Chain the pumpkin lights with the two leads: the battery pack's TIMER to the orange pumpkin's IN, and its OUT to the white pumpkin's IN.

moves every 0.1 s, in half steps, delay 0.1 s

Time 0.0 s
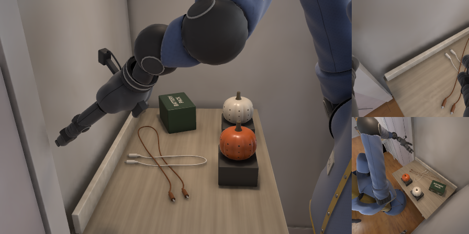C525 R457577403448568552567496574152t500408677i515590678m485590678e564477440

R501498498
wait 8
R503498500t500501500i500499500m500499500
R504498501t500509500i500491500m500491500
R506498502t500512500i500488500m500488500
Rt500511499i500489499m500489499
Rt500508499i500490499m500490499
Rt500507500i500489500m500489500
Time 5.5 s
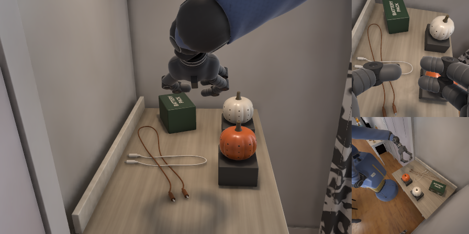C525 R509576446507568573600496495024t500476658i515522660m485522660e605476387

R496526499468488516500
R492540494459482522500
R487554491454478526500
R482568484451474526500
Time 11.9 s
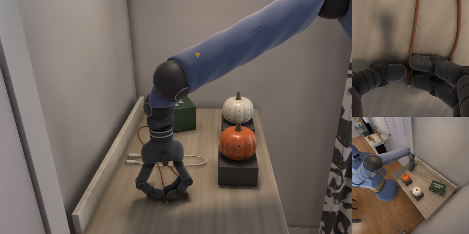C525 R486647429501600495598500519004t500484659i515508661m485513660e590520448

R500486497
R501480498
R501478498
hold
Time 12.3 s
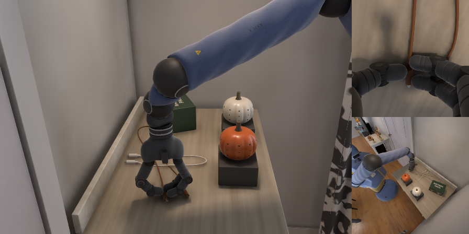C525 R486645429501600495598500519004t500484659i515508661m485512661e591519448

R500494497
hold
hold
hold
R505482514506506509500t500505498i500496498m500496498
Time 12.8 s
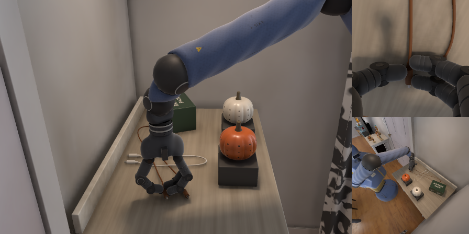C525 R486643429501600495598500519004t500484659i515508661m485512661e591518447

R509462531510512517500t500507497i500495497m500494497
R516438549516520526500t500507496i500494497
R521426560519526531500e594462524
R524416569518530536500t500507496m500494497e604462524
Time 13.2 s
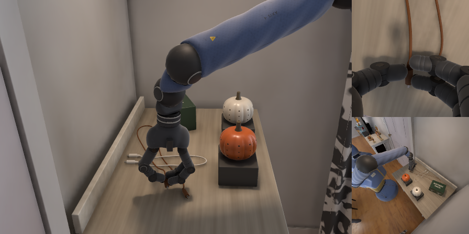C525 R487636436490599502599510510003t500484659i515508661m485512660e602514451

R523412574516532536500e606470525
R525414578514536535500e601480524
R525418580510536534500e595488522
R529424586506538532500
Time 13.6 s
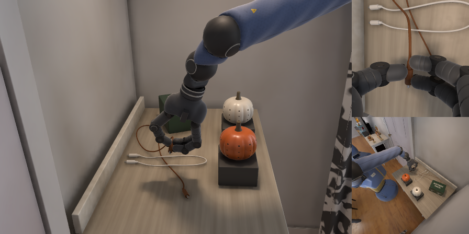C525 R492618452467592519593536489003t500484659i515508661m485512660e624506456

R534434592503538530500
R540452598500540524500
R545470602496542522500e565516530
R548492604493540520500e556524531
